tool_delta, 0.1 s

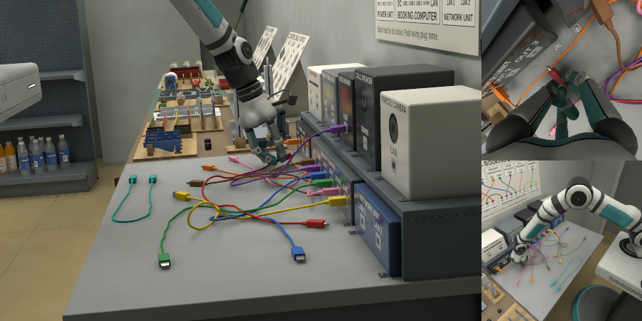R 65 347 1494, 35 94 1, -93 35 -3, 29, tips 0 28 100, 12 -4 148, 12 16 147, -12 16 146, -13 -3 149. Base. Camera 379, -2 23 97, 100 7 0

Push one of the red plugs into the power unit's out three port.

R497488507506501503501t500500501i488501494m500501500r499500501l512501494 B500500500
